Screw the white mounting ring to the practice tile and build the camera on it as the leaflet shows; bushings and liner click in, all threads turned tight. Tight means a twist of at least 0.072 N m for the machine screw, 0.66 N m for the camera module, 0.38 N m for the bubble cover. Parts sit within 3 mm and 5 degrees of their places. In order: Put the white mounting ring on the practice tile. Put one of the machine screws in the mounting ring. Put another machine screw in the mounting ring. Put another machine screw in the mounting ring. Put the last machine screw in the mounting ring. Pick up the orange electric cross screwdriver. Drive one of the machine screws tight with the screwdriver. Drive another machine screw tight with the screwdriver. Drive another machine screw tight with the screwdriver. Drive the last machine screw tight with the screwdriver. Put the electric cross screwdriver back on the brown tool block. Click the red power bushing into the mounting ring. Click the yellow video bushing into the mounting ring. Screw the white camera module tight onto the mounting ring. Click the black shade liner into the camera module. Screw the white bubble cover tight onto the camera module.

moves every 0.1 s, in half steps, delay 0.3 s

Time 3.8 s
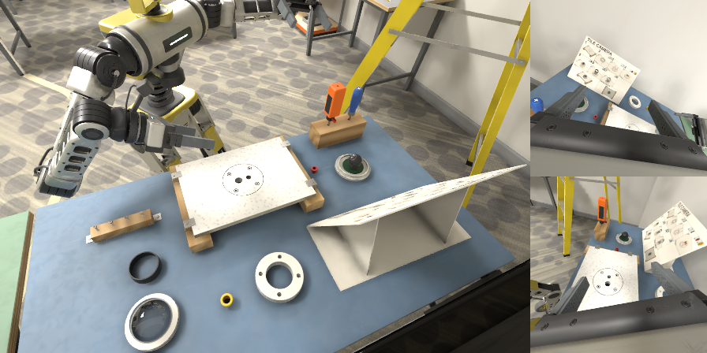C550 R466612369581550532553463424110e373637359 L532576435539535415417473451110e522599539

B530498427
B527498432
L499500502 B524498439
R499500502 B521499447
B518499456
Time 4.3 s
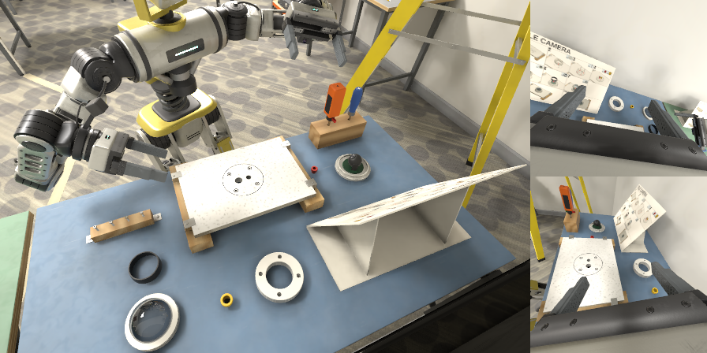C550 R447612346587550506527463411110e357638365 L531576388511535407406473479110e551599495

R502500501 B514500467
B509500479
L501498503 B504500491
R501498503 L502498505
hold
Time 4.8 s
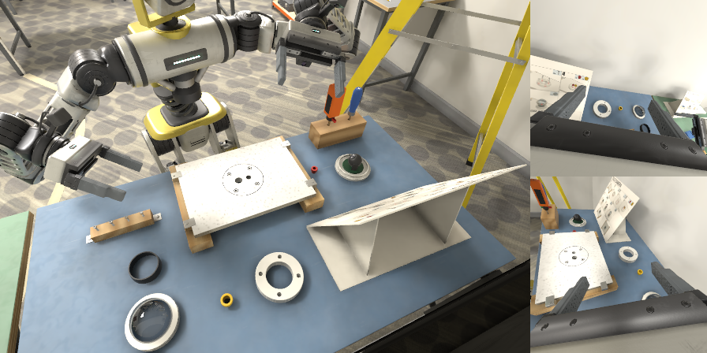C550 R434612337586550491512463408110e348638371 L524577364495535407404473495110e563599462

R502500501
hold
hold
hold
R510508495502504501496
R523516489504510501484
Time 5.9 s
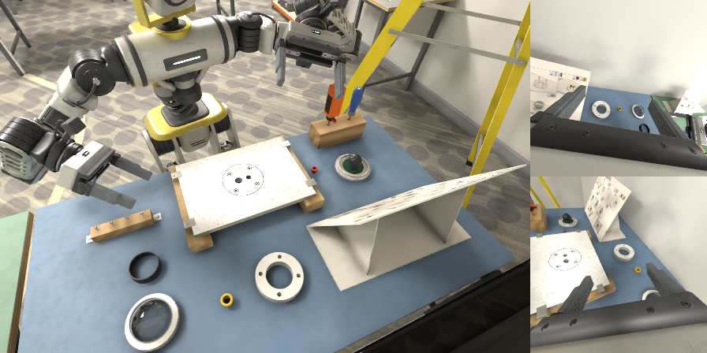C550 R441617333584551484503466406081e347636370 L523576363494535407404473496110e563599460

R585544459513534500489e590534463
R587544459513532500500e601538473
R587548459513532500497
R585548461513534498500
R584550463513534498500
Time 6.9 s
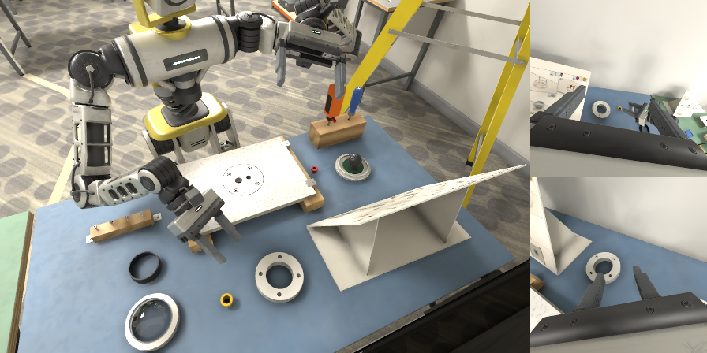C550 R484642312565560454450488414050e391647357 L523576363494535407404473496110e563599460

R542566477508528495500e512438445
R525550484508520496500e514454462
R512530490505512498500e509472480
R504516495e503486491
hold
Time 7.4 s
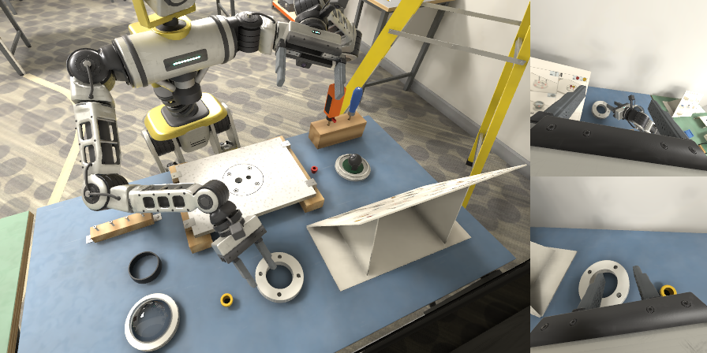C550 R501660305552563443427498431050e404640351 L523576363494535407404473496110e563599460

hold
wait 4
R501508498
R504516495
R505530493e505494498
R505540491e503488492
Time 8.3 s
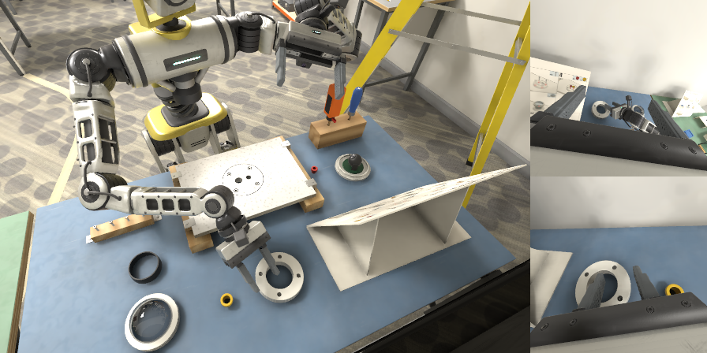C550 R503664303550564442424500435050e405636348 L523576363494535407404473496110e563600460

R503540492500502500500e503488492
R501534498e503490492
R499522502e500492494
R498512499e499494496
hold
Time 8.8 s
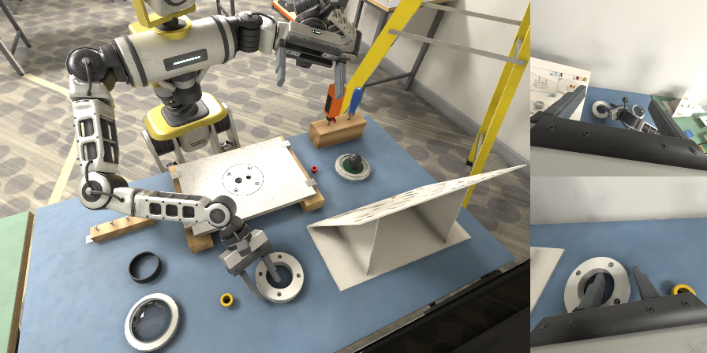C550 R504672302549564441423500436050e406635347 L524576363494535407404473496110e563599460

hold
hold
R501500503500500500460
R502500501500500500460
R500500500500500500460
hold
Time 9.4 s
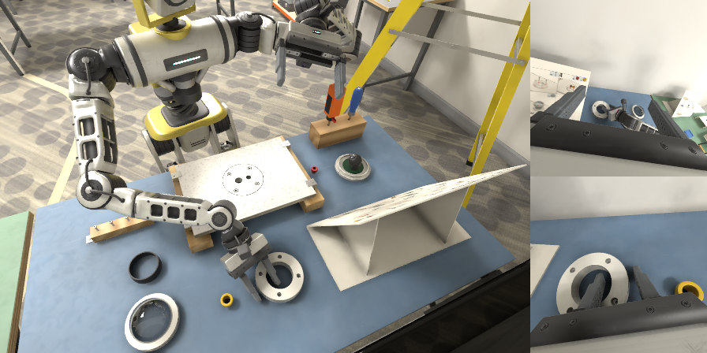C550 R504675302549564441423500436050e406634346 L523576363494535407404473496110e563599460

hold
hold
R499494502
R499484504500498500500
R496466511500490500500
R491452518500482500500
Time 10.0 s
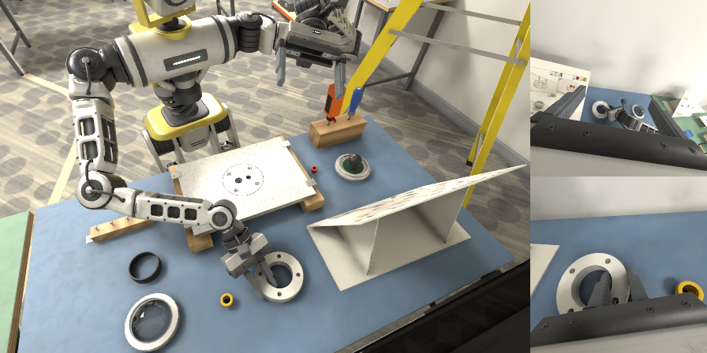C550 R504675302549564441423500436030e406634346 L523576363494535407404473496110e563599460

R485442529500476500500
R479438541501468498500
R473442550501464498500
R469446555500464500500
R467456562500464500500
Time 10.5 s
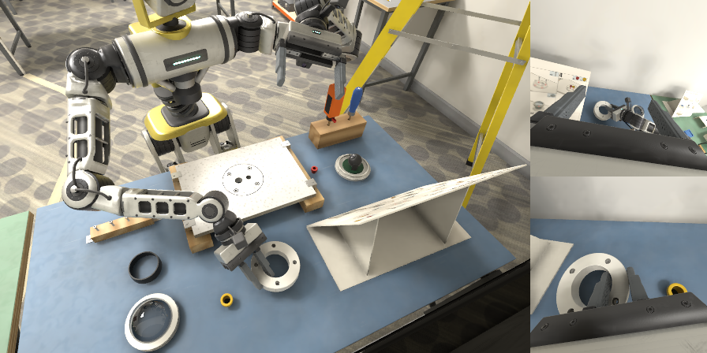C550 R502667305554565446430499429030e400630343 L523576363494535407404473496110e563599460

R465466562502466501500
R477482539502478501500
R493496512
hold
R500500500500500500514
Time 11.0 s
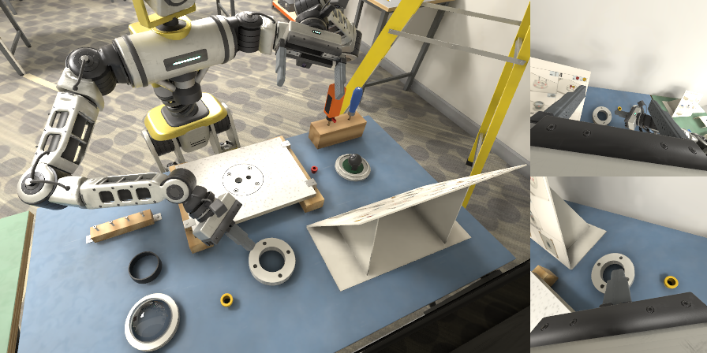C550 R494653320569564466456499410000e383622340 L524576363494535407404473496110e563600460

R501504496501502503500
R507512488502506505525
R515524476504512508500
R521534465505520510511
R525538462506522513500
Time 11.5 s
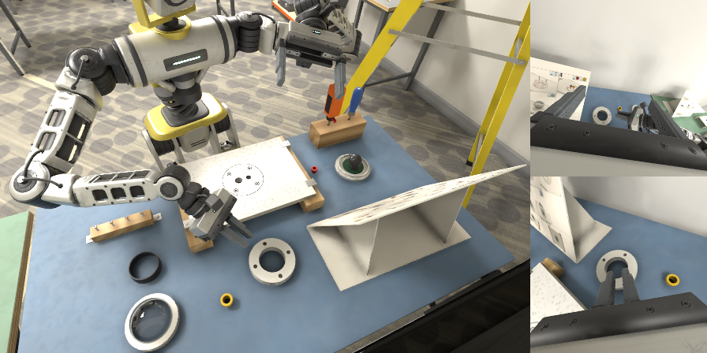C550 R492652323570565471462500408014e382621340 L523576363494535407404473496110e563599460

R524538464508522514500
R519528471505516508500
R511518481504510506500
R503508491
hold
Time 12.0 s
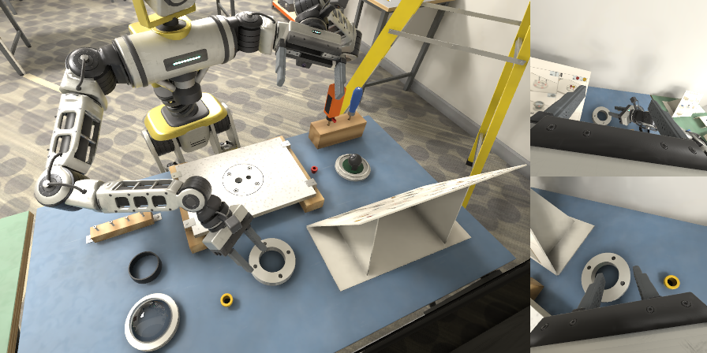C550 R498661314558573464447500415050e395623340 L524576363494535407404473496110e563599460

R500500500
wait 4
R504508499500502500500
R508518496
R510534495
R510544497
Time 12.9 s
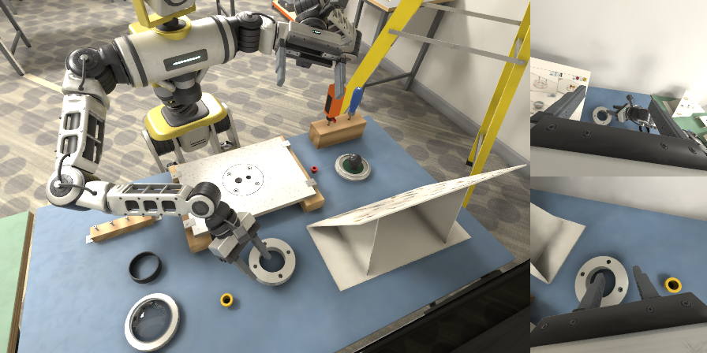C550 R500663311554576463443500418050e398624340 L523576363494535407404473496110e563599460

R505544498
R503538499
R500524500
R500512500
hold
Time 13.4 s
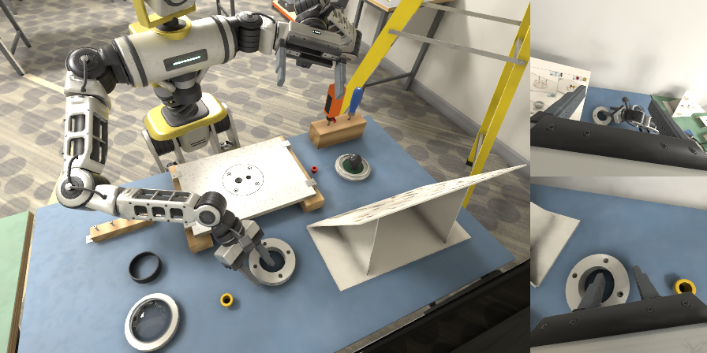C550 R502672310554576463442500418050e401627342 L524576363494535407404473496110e563599460

hold
R500500500500500500460
R500500500500500500460
R500500500500500500460
R500500500500500500490
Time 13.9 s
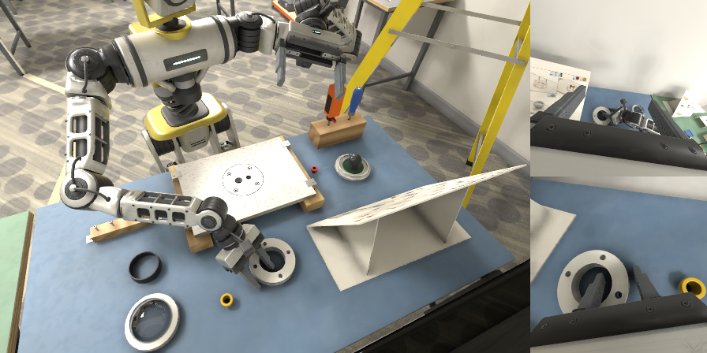C550 R502676310554576462443500418050e401629343 L523576363494535407404473496110e563599460

R500500500500500500490
R500500500500500500490
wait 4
R499492502
R499482504500498500500
R495458509500492500500
R489438517500486500500
R480422531500480500500e464462481
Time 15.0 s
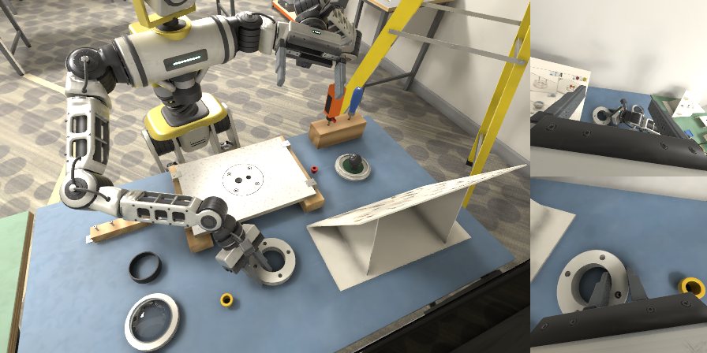C550 R502675311553576462443500418029e401629343 L524576363494535407404473496110e563600460

R470420547500474500500e451458482
R460428562500472500500e443464488
R452438574501470498500
R444452582503470499500
R441464587502470501500
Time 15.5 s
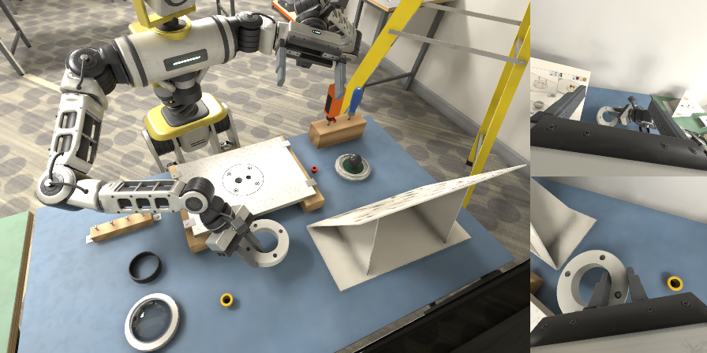C550 R497659317558576470456499410029e393621339 L524576363494535407404473496110e563599460

R439478591500470500500
R437488590500470500500
R437498592502470501500
R437510590502470501500e437484520
R444522582502472501500
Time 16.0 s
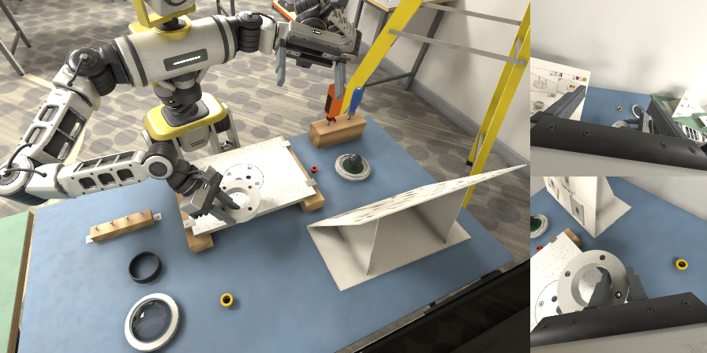C550 R484647337564575486479499402029e376615339 L523576363494535407404473496110e563599460

R453528570503476499500
R465526549503482499500
R479520528502488501500
R491512514
hold
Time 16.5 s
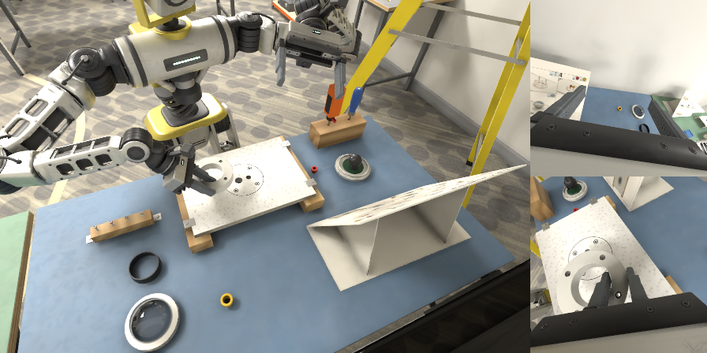C550 R468649361565576503506499400029e360613345 L523576363494535407404473496110e563600460

hold
hold
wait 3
R514502503
R528504504
R550510508501500498500
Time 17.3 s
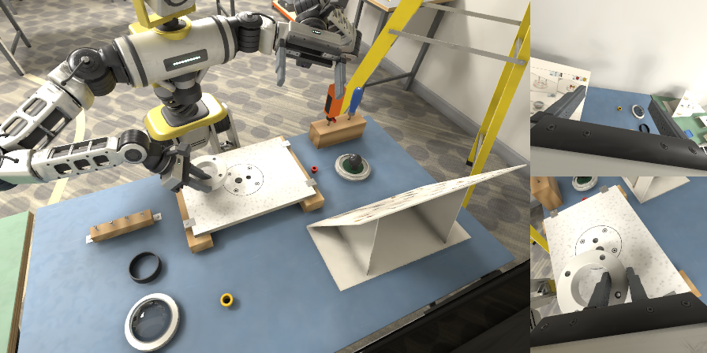C550 R464653366565576509513500401029e357613347 L523576363494535407404473496110e563600460

R571514509
R581516512
R581516512501498498500
R564518511e566522494
R542520507e543514499
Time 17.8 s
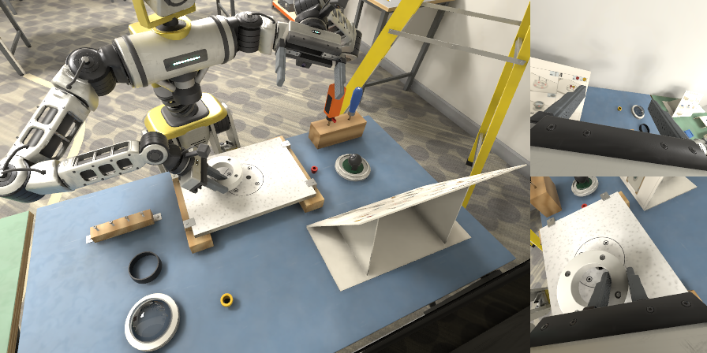C550 R477656368566575509513500401029e369619343 L523576363494535407404473496110e563600460

R521516501
R506510500
R500504500
hold
hold
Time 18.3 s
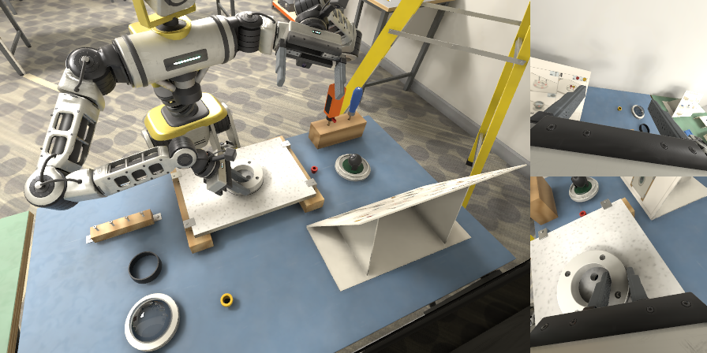C550 R489660370566575509514500401029e385626342 L524576363494535407404473496110e563599460

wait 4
R500500500
R499502502501500503500
R499504502
hold
R500502500
R500504500500500500518
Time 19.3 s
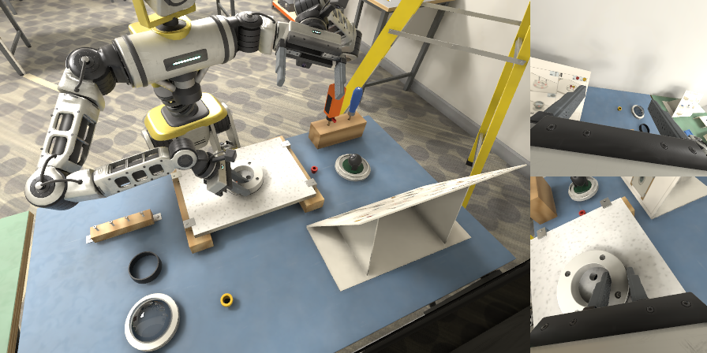C550 R489661370565575510514500401029e385626342 L523576363494535407404473496110e563599460

hold
hold
hold
hold
hold
